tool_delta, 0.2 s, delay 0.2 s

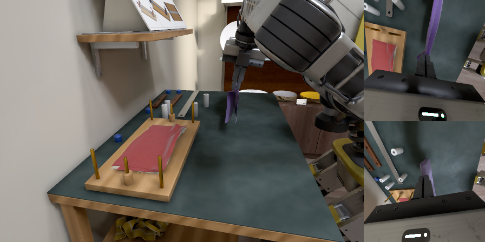R 207 171 862, -17 98 5, 96 18 -22, 2. L 159 169 666, -11 96 24, 96 17 -23, 2. Base. Camera 342, -1 39 92, 100 3 0

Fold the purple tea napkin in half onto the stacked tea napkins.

R455496501500500500498 L456496491500499500498
